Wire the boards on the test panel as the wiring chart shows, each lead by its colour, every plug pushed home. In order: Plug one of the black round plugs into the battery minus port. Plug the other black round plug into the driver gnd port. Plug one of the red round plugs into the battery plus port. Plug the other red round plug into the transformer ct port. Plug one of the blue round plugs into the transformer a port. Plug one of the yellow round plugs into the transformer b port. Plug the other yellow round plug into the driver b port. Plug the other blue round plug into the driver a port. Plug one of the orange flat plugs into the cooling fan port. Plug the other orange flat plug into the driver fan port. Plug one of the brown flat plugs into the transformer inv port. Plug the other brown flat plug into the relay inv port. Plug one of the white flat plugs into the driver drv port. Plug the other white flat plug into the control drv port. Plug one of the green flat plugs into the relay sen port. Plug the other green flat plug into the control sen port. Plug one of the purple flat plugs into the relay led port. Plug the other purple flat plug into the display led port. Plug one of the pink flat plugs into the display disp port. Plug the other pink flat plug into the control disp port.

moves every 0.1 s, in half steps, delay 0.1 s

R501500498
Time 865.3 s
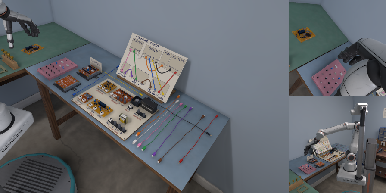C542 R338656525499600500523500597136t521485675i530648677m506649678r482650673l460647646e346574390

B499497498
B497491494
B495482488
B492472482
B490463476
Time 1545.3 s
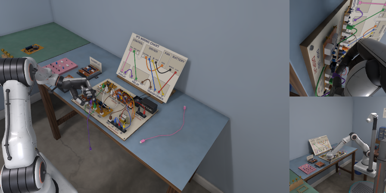C542 R446715465569545443564500577000t524551654i526581657m509564589r486561579l468559572e401617395

R500502497499500496500t502504499i501495498
Rt502505498i501494497
R502502496t502506498
Rt502507497i501493496
Rt502508497i501492496
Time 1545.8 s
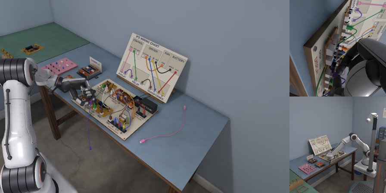C542 R446715465570544443564499577000t525551654i526580656m509564589r486561580l469559572e401618396

Rr499500499
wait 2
R500500497502500499500
R500500497505502496500
R502500496506504495500
R502500496506504495500
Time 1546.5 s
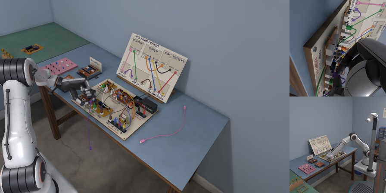C542 R446715465570544443564497576000t525551654i526580656m509564589r485561579l469559572e401618396

R500502497505504496500
R500504497503504497500
R502504496503502497500
R502504496
R502506496500502497500
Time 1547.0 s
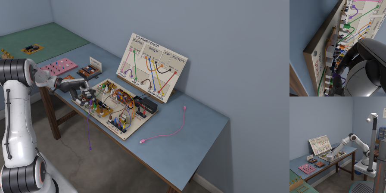C542 R446715465570544443566491574000t524551654i526580656m509564589r485561579l469559572e400619397

hold
hold
R502502496500500500500
hold
hold
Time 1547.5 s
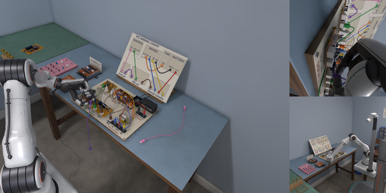C542 R445715465570544443567490574000t524551654i526580656m509564589r485561579l469559572e400620398

hold
R502504496500502500500t503512496i502488494m500500501r500500501
R502504496500504500500t504515494i503485492
R502506496500506500500t504515493r500500499
R503508497500508497500t504516493i503484491
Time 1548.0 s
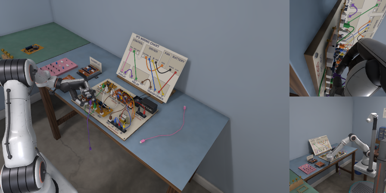C542 R445715465569544442568490573000t524552654i526580657m509564590r486561580l469559573e400620398

R502508496500508497500m500500499
R503508495502506499500
R503508495502500499500
R503508495500492497500
R503508495499492498500
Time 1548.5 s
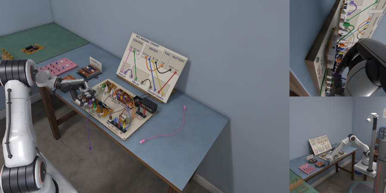C542 R445716465568544442569487571000t523552654i526581657m509564589r486561579l469559572e400622400

R503508495500494500500
R503506495
hold
hold
R500502497500500500500t503508497i502492496
R499498498500498500500t501500500i500499500
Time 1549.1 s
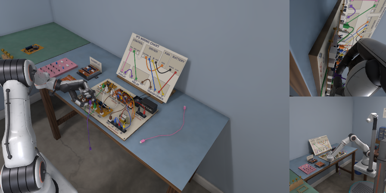C542 R445716465571544445566487574000t523552654i526581657m509564589r486561579l469559572e399620398

Rt500499500i500501500
Rt500498500i500502500
Rt500498500i500502500
R502496499t500497500i500503500
R503490497491494505500
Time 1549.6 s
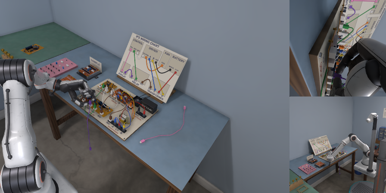C542 R445716465571544445565487574002t523550654i526583657m509564589r486561579l469559572e399620398

R506482495484490508500m500499503r500499502l500499502
R507480492486492509500i499501499m500499508l501497504
R505480493494496505500t501500500m500498510r500497508l501498507
R503488495i500501500m499499510r500499506
Rm499500507r500499504l501499503
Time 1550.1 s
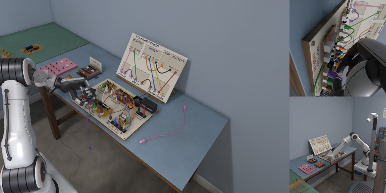C542 R446713464572543445561497579005t523547654i525586656m510562596r486559583l469556576e401616394

Rm500500503r500500503l500500502
Rm500500503r500500503l500500502
Rm500500503r500500503l501500502
Rr500500503l501500502
Rm500501501r500500503l501500502
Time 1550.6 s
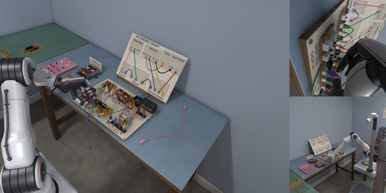C542 R446712464572543445561497579005t524547654i525587657m509561604r486558590l469556581e401616394

Rl500500502
Rr500499502l501500502
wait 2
R502498496497500500500t500505501i500495500
hold
Rt500504500i500494500
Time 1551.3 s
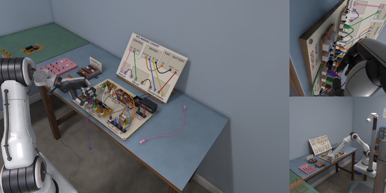C542 R446712464572542445561498579004t524548654i525586657m509562605r486557594l470556585e401616394

R500498497500502500500t500503500i500494500
Rt500503500i501494500
Rt500503500i501494500
Rt500504499i500499499
Rt500505500
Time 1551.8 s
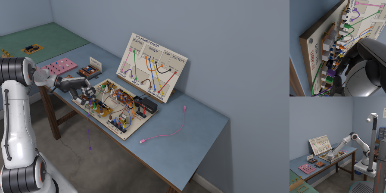C542 R446712464572542444562498578000t524554655i526578658m509562605r486557594l470556585e401616394

hold
Rt500505499
Rt500505499
Rt500505499
R502500499t501501499
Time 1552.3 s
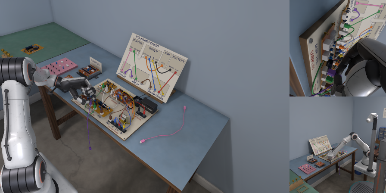C542 R446712464572542444562498578000t524558655i526579658m509562605r486557594l470556585e401616394

R502506499503500497500t502511493i502487493m500500497r500500498l500500498
R502512499506500495500t504521487i505478487m500499495r500500496l500500496
R499516496506500495500t506526483i506474483r500500496l501500496
R501518494506500495500i505477485m500500495r500500496l501501496
R499522493505500493500t506522486m500500495r500500496l501501496
